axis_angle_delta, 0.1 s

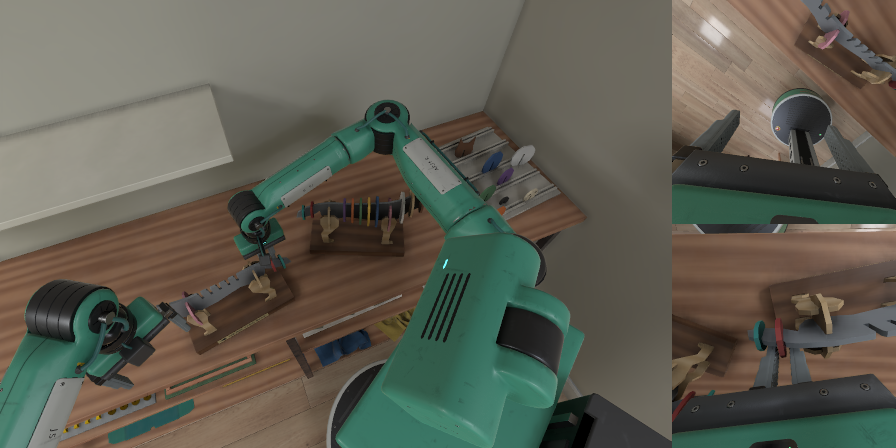R 563 -52 177, 0 0 -100, 35 94 0, 15. L 477 254 380, -1 0 -100, 0 -100 0, 110. Base. Camera 122 159 994, 37 -41 -83, -78 -62 -4

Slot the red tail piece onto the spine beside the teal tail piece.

right position: 0.0 0.0 -0.1; rotation: -0.62 -0.76 -0.18 0.2; gripper: 1.7
left position: 0.0 0.0 0.0
base: 0.0 0.0 0.0
